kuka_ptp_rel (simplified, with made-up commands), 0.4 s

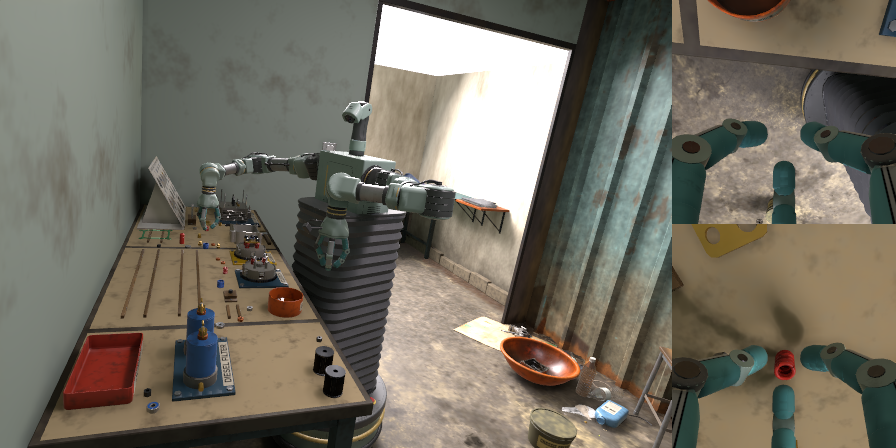R joints 60 77 -69 97 -128 99 61, 413 -501 25, 0 0 -100, -32 95 0, 30, tips 0 -23 147, 20 12 147, -20 11 147. L joints 100 69 -99 133 -121 105 -43, 352 310 127, 0 -1 -100, 28 -96 1, 30, tips 0 23 146, 20 -11 146, -20 -11 146. Torso joints 388. Base. Camera 1125 1220 550, -63 -74 -24, -77 62 13

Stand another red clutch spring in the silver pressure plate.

R: PTP_REL {A1 -0.16, A2 0.07, A3 0.01, A4 0.13, A5 0.04, A6 -0.18, A7 0.15}
R: GRIP(11.6)
R: SET_thumb({thumb_x 0.0, thumb_y 12.1, thumb_z 0.0})
R: SET_index({index_x -10.3, index_y -6.2, index_z 0.2})
R: SET_middle({middle_x 9.4, middle_y -5.5, middle_z 0.2})
L: GRIP(29.9)
